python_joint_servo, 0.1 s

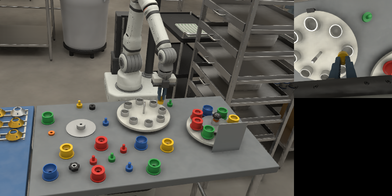R joints -17 1 130 0 49 17, 390 103 122, 0 -1 -100, 0 100 -1, 11. Torso joints 470. Base. Camera 1642 -316 912, -82 23 -52, 21 97 10
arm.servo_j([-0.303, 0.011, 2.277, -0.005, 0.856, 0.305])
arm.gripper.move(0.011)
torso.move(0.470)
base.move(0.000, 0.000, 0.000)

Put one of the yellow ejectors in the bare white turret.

arm.servo_j([-0.333, 0.066, 2.291, 0.005, 0.782, 0.329])
arm.gripper.move(0.001)
